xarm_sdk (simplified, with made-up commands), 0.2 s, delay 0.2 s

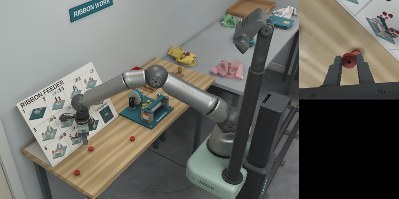R 602 345 86, 0 0 -100, 74 -67 0, 24. Base. Camera -327 1136 1174, 47 -67 -58, -81 -58 1
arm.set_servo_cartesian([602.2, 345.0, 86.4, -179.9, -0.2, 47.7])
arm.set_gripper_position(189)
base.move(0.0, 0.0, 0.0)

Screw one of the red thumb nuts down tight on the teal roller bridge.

arm.set_servo_cartesian([586.6, 229.8, 100.8, -179.9, 0.0, 73.3])
arm.set_gripper_position(143)
